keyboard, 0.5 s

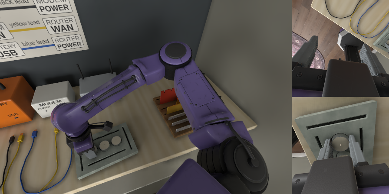R -206 519 224, 0 100 0, -41 0 91, 37. L -529 222 63, 0 100 0, 74 0 67, 94. Base. Head -42 46. Camera 556, 0 72 70, 100 0 0

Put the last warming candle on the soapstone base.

R> d1 z15
